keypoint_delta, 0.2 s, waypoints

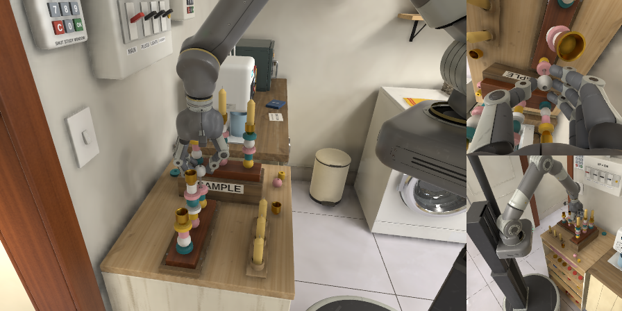R -79 401 661, -4 99 11, -99 -3 -11, 26, tips 0 -25 175, 30 18 176, 0 25 179, -30 18 177. Base. Camera 564, 1 48 87, 100 -2 0

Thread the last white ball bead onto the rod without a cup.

R500521500486499498515500501t500506498i500500500m500490497r500500500 B500500500
